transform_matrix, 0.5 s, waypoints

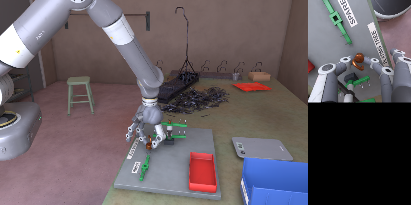R 571 105 57, -1 0 -100, -62 79 0, 21, tips 0 -25 175, 30 95 176, 0 20 177, -30 95 177. Base. Camera 384 -762 574, 22 91 -36, 97 -23 1
matrix: -0.787 -0.616 -0.005 0.571 -0.616 0.787 0.000 0.105 0.004 0.003 -1.000 0.057; gripper: 0.021; thumb: 0.000 -0.025 0.175; index: 0.030 0.095 0.176; middle: 0.000 0.020 0.177; ring: -0.030 0.095 0.177
base: 0.000 0.000 0.000

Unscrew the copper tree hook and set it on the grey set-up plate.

matrix: -0.787 -0.617 0.009 0.570 -0.616 0.786 -0.051 0.105 0.024 -0.046 -0.999 0.049; gripper: 0.006; thumb: 0.000 -0.016 0.173; index: 0.030 0.096 0.176; middle: 0.000 0.007 0.173
